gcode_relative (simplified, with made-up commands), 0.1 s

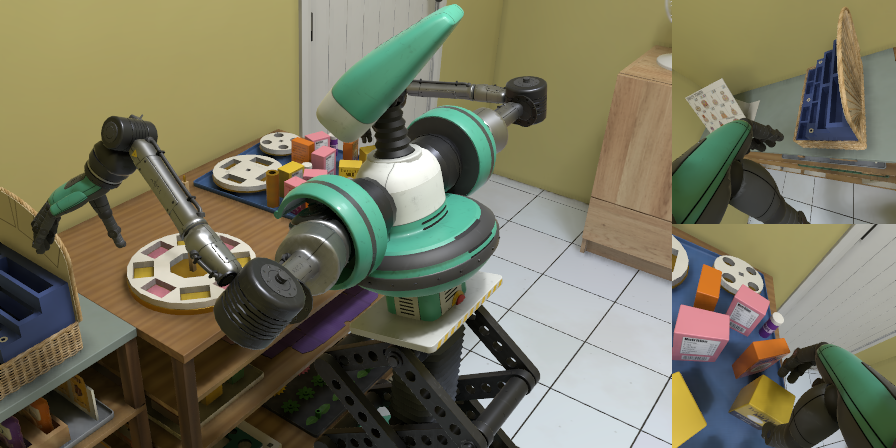R 472 -513 865, -1 -1 -100, 87 -49 -1, 57, tips 15 11 124, 24 82 125, 6 83 125, -10 40 66, -21 39 60. L 359 490 1087, -1 0 -100, -81 -59 1, 96, tips 15 12 123, 21 -106 124, 4 -106 125, -13 -107 122, -28 -104 102. Base. Camera -585 1079 1753, 51 -69 -52, -80 -60 2

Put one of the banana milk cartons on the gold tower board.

T1 G91 G1 X0.6 Y-0.6 Z-6.6 A0.4 B-0.3 C0.0 S57.0
